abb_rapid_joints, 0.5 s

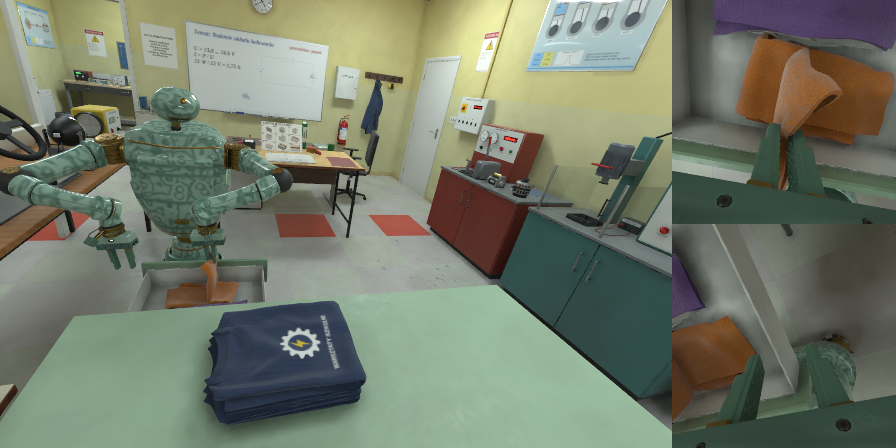R joints 87 42 -94 116 -133 88 59, 449 -130 807, 6 14 -99, -16 -98 -15, 40. L joints 101 35 -111 116 -127 90 52, 431 149 808, 0 8 -100, -6 -100 -8, 9. Torso joints 246. Base. Camera 1473 283 1459, -87 28 -41, 25 96 13
T_ROB_R: MoveAbsJ [87.3,41.6,-94.1,115.6,-132.9,87.9,59.5], vmax, fine, tool0;
T_ROB_R: g_MoveTo 40.0;
T_ROB_L: MoveAbsJ [101.5,34.9,-110.6,115.5,-127.1,90.4,52.4], vmax, fine, tool0;
T_ROB_L: g_MoveTo 9.0;
Set_torso [246.3];
Set_base [0.0,0.0,0.0];

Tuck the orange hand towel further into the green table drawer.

T_ROB_R: MoveAbsJ [87.4,33.0,-96.1,113.5,-136.6,90.1,61.6], vmax, fine, tool0;
T_ROB_R: g_MoveTo 43.0;
T_ROB_L: MoveAbsJ [103.8,49.8,-109.0,120.0,-122.6,86.7,43.3], vmax, fine, tool0;
T_ROB_L: g_MoveTo 4.8;
